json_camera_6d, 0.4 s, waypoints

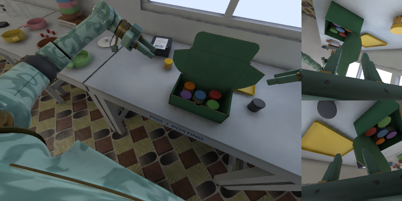R 432 -74 434, -38 9 92, -83 40 -38, 45. L 5 -203 526, 81 49 33, 18 -74 65, 44. Base. Camera 499, 0 -57 -82
{"right": {"position": [0.432, -0.074, 0.434], "rotation": [0.402, 0.913, 0.075, -0.833, 0.399, -0.383], "gripper": 0.045}, "left": {"position": [0.005, -0.203, 0.526], "rotation": [-0.555, 0.466, 0.689, 0.182, -0.740, 0.647], "gripper": 0.044}, "base": [0.000, 0.000, 0.000]}

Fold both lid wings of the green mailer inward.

{"right": {"position": [0.429, -0.083, 0.441], "rotation": [0.645, 0.705, 0.293, -0.525, 0.688, -0.501], "gripper": 0.036}, "left": {"position": [0.074, -0.225, 0.541], "rotation": [-0.667, 0.141, 0.731, 0.420, -0.740, 0.526], "gripper": 0.038}, "base": [0.000, 0.000, 0.000]}
